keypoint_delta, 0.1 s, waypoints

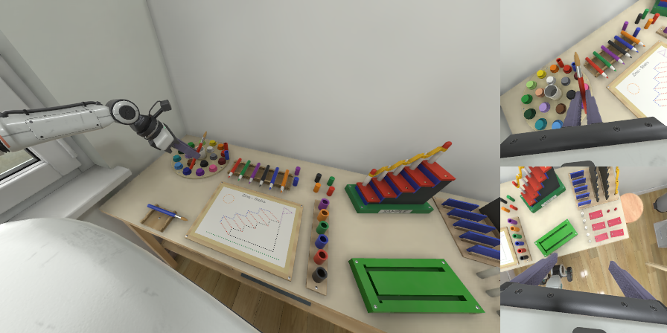R 492 168 -56, 12 98 13, 72 0 -69, 128. L -211 404 500, 46 82 34, 59 0 -80, 11. Base. Head 29 43. Camera 1275, 0 68 73, 100 0 0

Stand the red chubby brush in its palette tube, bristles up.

R501500500497500498499500500 L510508511501482537510482517 B500500500 E499500
